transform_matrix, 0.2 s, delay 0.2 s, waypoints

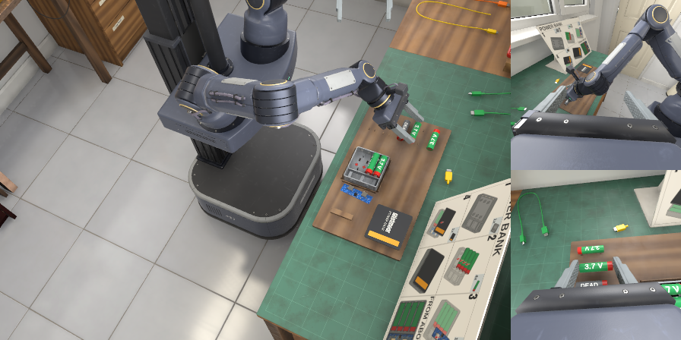R 606 -12 58, 74 1 -68, 1 -100 0, 64. L 407 101 301, 33 -85 -42, -92 -38 4, 110. Base. Camera 750 -835 1270, -34 38 -86, 87 46 -15
right matrix: 0.677 0.011 0.736 0.606 0.010 -1.000 0.006 -0.012 0.736 0.004 -0.677 0.058; gripper: 0.064
left matrix: 0.188 -0.924 0.331 0.407 -0.373 -0.379 -0.847 0.101 0.909 0.036 -0.416 0.301; gripper: 0.110
base: 0.000 0.000 0.000

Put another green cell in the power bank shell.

right matrix: 0.677 0.010 0.736 0.558 0.003 -1.000 0.011 -0.071 0.736 -0.006 -0.677 0.078; gripper: 0.054
left matrix: 0.188 -0.924 0.332 0.407 -0.374 -0.380 -0.846 0.101 0.908 0.035 -0.417 0.301
base: 0.000 -0.001 -0.001
